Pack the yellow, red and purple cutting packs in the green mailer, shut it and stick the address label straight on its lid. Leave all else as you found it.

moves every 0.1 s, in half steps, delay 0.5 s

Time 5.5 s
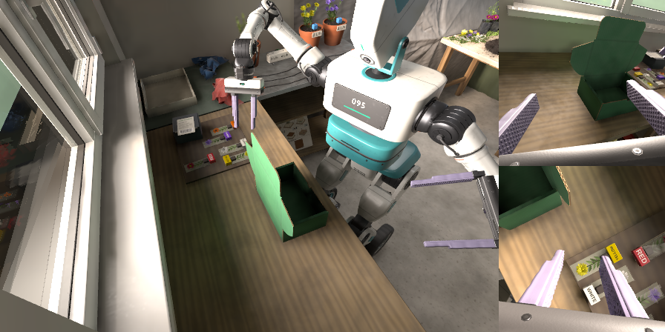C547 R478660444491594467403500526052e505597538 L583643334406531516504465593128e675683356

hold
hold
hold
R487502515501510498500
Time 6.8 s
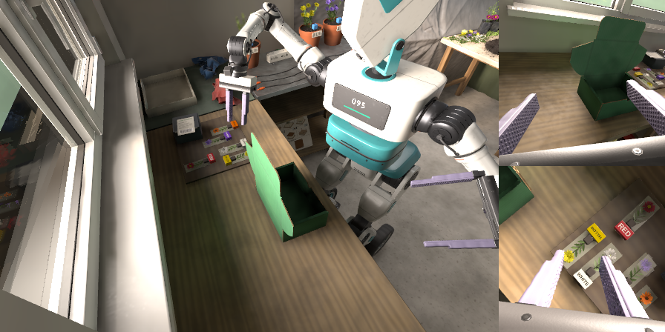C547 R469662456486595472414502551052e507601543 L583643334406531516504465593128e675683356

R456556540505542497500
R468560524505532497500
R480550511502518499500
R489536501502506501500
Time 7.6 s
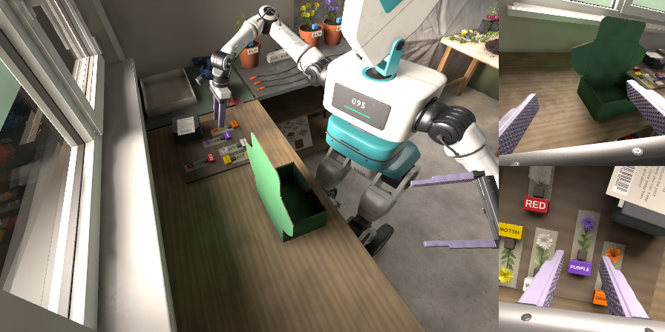C547 R447681479480598491462500593052e506604545 L582643334406531516504465593128e675683356

R492518498
R487536494
R485548494
R485552494
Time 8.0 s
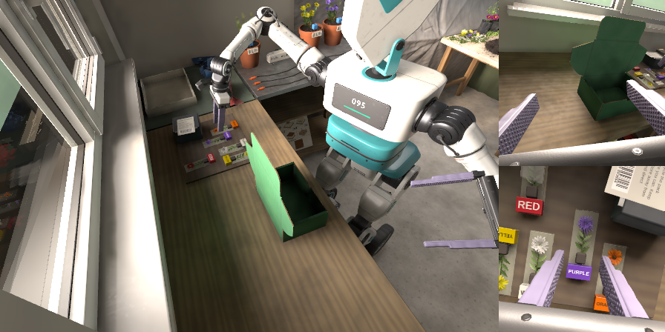C547 R446684479479598492463500593052e504604543 L583643334406531516504465593128e675683356

R489548495
R491538495
R492530498
R494524498
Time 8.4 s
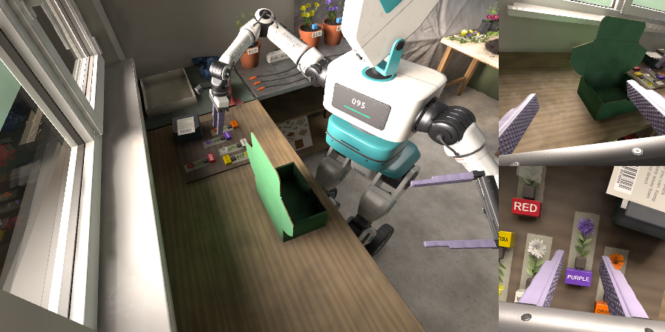C547 R444689478479598492463500593052e502605542 L582643334406531516504465593128e675683356

R498512499
hold
R500500500
R500500500500500500497
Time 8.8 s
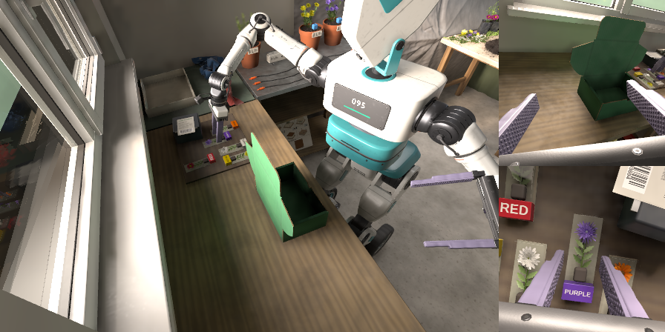C547 R442699477479598492463500593052e498608539 L583643334406531516504465593128e675683356

hold
hold
hold
R500500500500500500497
hold
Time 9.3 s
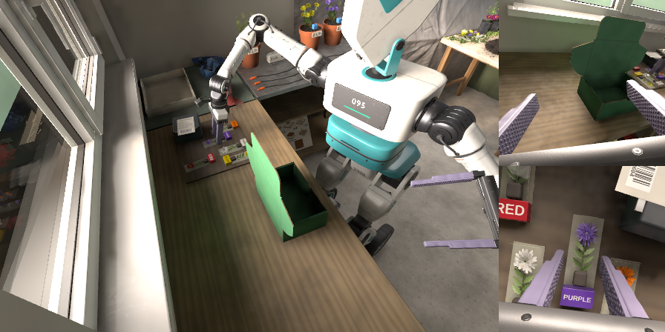C547 R442701477479597492463500593052e497609539 L583643334406531516504465593128e675683356

R500500500500500500497
hold
R500500500500500500497
R500500500500500500497
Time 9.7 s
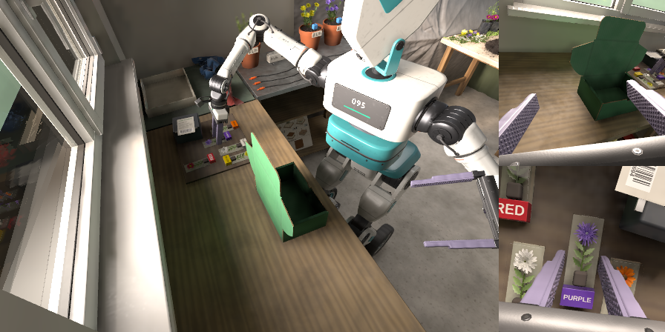C547 R442701477479597492463500593046e497609539 L583643334406531516504465593128e675683356

hold
R500500500500500500497
hold
R500496500
R501478498
R507456498496500499500
R535444487483498493500
R564444470468496487500e542524557
R581452454459490476500e537538554
R590460440455484469500e524550542
R589470427452482464500
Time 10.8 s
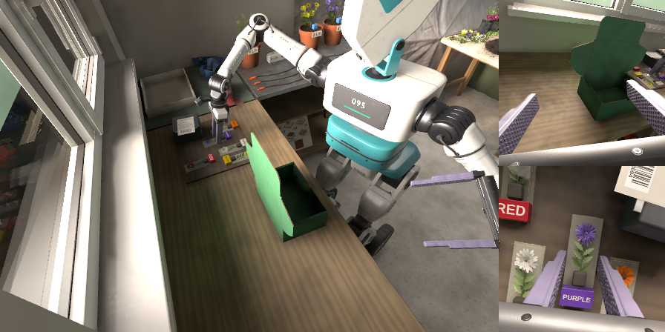C547 R442699477479597492463500593046e498608539 L582643334406531516504465593128e675683356

R585476418452482464500
R587484406454482462500
R591488399458484463500
R593486399467486470500
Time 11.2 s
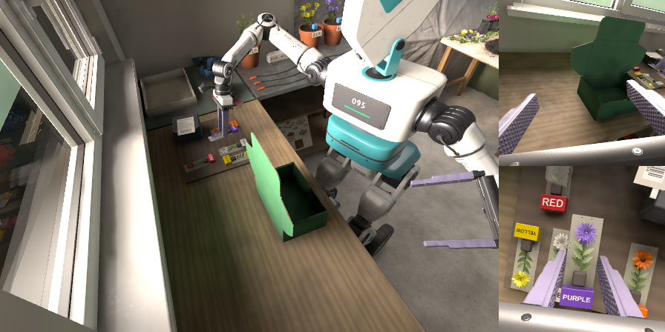C547 R454687471490595471461523589046e506613550 L583643334406531516504465593128e675683356

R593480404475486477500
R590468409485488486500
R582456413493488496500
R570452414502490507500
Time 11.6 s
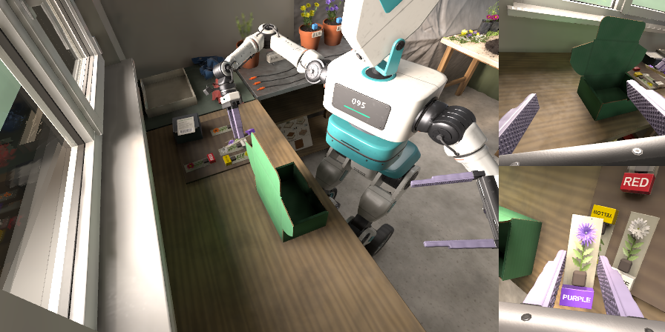C547 R473682452520577440462563568046e505626553 L583643334406531516504465593128e675683356

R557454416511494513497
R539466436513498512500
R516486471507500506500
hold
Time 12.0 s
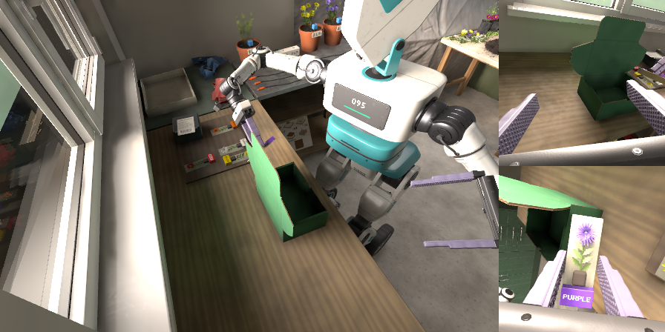C547 R494677431539559430469580550046e497647546 L582643334406531516504465593128e675683356

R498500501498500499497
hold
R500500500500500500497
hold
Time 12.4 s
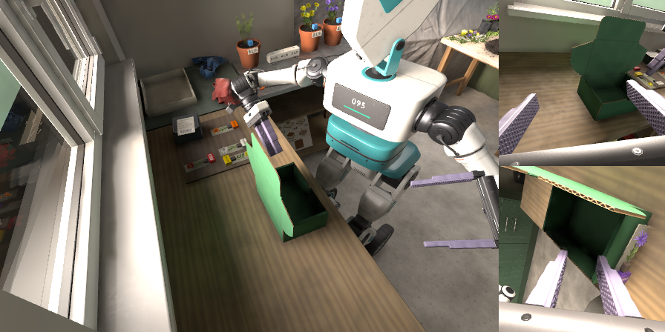C547 R507668414538567436460574553043e485659523 L583643334406531516504465593128e675683356

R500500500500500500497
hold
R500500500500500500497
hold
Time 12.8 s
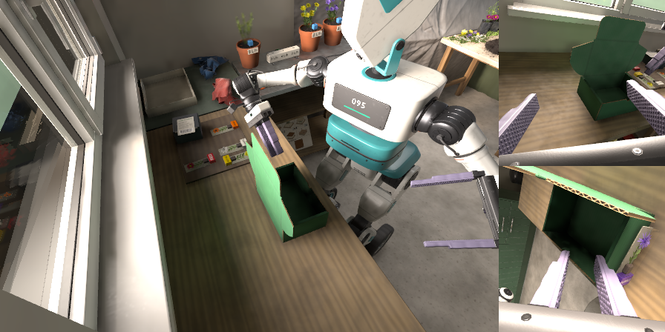C547 R507668413538567436459574554037e485659522 L583643334406531516504465593128e675683356

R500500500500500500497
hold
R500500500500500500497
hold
